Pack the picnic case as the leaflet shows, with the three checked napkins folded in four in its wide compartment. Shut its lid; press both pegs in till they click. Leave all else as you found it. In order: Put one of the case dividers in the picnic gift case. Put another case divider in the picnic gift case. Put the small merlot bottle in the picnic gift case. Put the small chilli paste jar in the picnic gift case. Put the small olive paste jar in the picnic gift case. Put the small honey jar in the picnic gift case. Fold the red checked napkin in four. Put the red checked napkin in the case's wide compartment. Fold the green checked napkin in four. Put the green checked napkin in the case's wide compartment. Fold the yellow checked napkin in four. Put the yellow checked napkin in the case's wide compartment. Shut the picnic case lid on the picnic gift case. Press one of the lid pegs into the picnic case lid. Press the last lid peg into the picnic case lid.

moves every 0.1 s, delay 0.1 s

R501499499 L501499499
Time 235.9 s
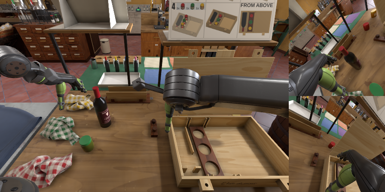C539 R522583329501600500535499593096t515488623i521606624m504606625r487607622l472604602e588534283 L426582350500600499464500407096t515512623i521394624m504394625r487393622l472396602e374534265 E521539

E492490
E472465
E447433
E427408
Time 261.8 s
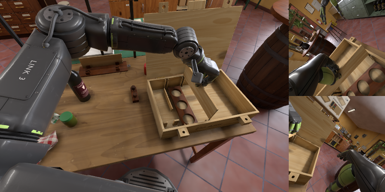C552 R623574309502590543505457590096t515488623i521606624m504606625r487607622l472604602e622580203 L554594340505598517400506496000t515460624i521445626m503447625r487449622l472450610e453534324 E510552

L499498499
L499499499500501500500
hold
hold
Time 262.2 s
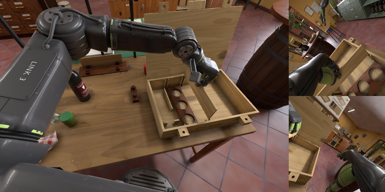C552 R623574309502590543505457590096t515488623i521606624m504606625r487607622l472604602e622580203 L554593340506598517400506499000t515460624i521445626m503447625r487449622l472450610e452535325 E510552

hold
L499500499500499500500
L499501499500498500500
L499503499
L499504499t495469484i498525488r502506497
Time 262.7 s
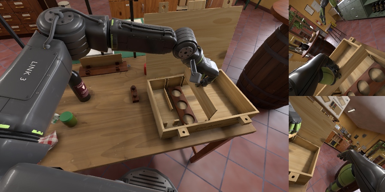C552 R623574309502590543505457590096t515488623i521606624m504606625r487607622l472604602e622580203 L554594340506598517400506497000t515460624i521445626m503447625r487449622l472450610e453535325 E510552

L499504499
L499504499
L498505499
L498505499e503500500
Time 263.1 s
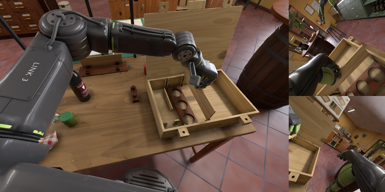C552 R623574309502590543505457590096t515488623i521606624m504606625r487607622l472604602e622580203 L554597340506598517400506497000t515461624i522445626m503447625r488449622l472450610e453536325 E510552

L499504499e503498499
L499504499
L498505499
L498505500m501506498r500505497
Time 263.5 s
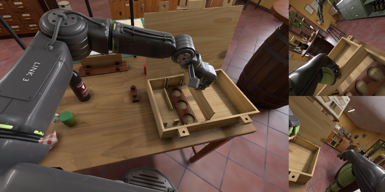C552 R623573309502590543505457590096t515488623i521606624m504606625r487607622l472604602e622580203 L554599339506598517400506497000t515461624i522445626m503447625r488449622l472450610e453536325 E510552

L499505500500500500500
L499504499
L499504499
L499504499
